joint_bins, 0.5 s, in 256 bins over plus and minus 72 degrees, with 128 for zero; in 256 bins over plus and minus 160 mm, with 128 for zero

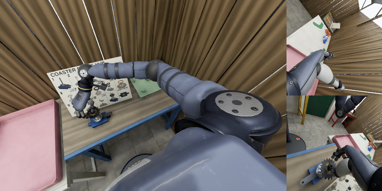R joints 67 18 -77 77 101 -71 -64, 490 33 994, 0 1 -100, -43 90 1, 19, tips 23 38 120, 24 72 125, 6 72 125, -10 40 66, -22 39 59. L joints 28 16 24 143 -5 -95 114, 473 444 1340, 100 1 7, -2 -92 40, 96, tips 15 12 123, 21 -106 124, 4 -106 125, -13 -107 122, -28 -104 102. Torso joints 817. Base. Head -36 55. Camera 104 -43 1518, 47 -34 -81, -59 -80 0

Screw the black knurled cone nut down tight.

127 129 129 127 130 128 126 47 130 138 128 128 122 128 128 121 128 128 128 128 128 128 128 128 128 128 128 128 128 128 255 128 128 128 128 128 128 128 128 128 128 128 128 128 128 128 128 128 128 128 128 128
